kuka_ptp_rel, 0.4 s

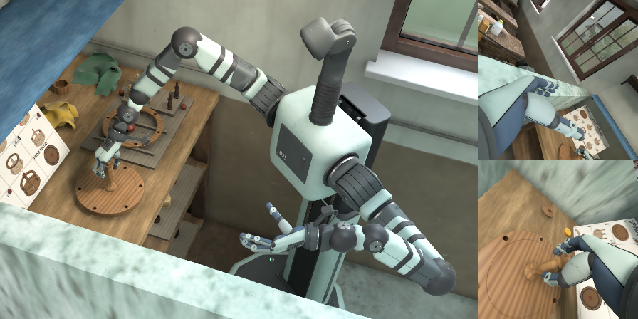R joints 134 32 -15 98 -17 -4 -44, 531 -382 110, -1 0 -100, 97 23 -1, 38, tips 13 16 104, 20 67 105, 5 67 105, -8 34 55. L joints 151 103 64 141 36 1 33, 420 216 446, 34 -93 10, -92 -31 25, 81, tips 13 10 103, 18 -89 104, 3 -89 105, -11 -90 102. Torso joints 757. Base. Camera 1026 869 1553, -44 -54 -72, -83 55 9

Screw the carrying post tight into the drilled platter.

R: PTP_REL {A1 -3.60, A2 1.91, A3 -0.53, A4 -8.27, A5 -8.64, A6 -13.02, A7 -11.00}
R: GRIP(39.4)
R: SET_thumb({thumb_x -1.6, thumb_y -11.0, thumb_z 0.9})
R: SET_index({index_x 1.3, index_y 1.3, index_z 0.1})
R: SET_middle({middle_x 0.0, middle_y 1.2, middle_z 1.3})
R: SET_ring({ring_x 0.0, ring_y 0.0, ring_z 2.5})
L: PTP_REL {A1 0.02, A2 0.06, A3 0.06, A4 0.06, A5 0.07, A6 -0.02, A7 0.03}
